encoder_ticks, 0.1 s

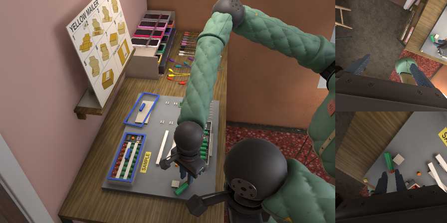R joints 117 1 -116 90 -61 67 30, 711 233 65, 0 0 -100, 72 -69 0, 21. L joints 146 72 -121 104 111 -108 31, 630 537 325, 0 0 -100, 0 -100 0, 110. Torso joints 491. Camera 741 786 865, 4 -74 -67, -100 -4 -2
3383,2061,726,3070,1359,2813,2391,21,3706,2863,673,3234,3310,823,2404,110,491

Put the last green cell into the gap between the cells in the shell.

3379,2060,722,3070,1356,2809,2397,21,3705,2862,673,3234,3311,823,2405,110,491
